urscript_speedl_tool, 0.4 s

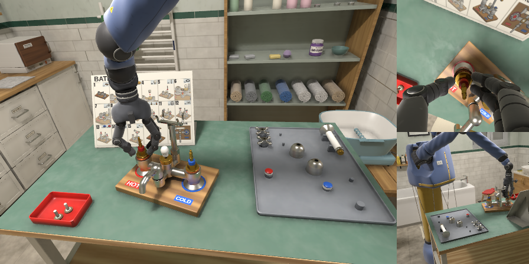R -213 433 597, 0 100 1, 97 0 25, 34, tips 0 -29 176, 15 27 178, -15 27 178. Base. Camera 552, -3 54 84, 100 6 0

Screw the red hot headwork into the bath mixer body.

speedl(in_tool([0.001, 0.000, 0.000, -0.01, 0.00, -1.54]), a=5)
rq_move(199)
set_thumb([0.000, 0.000, 0.000])
set_index([0.000, 0.000, 0.000])
set_middle([0.000, 0.000, 0.000])
set_base([0.000, 0.000, 0.000])
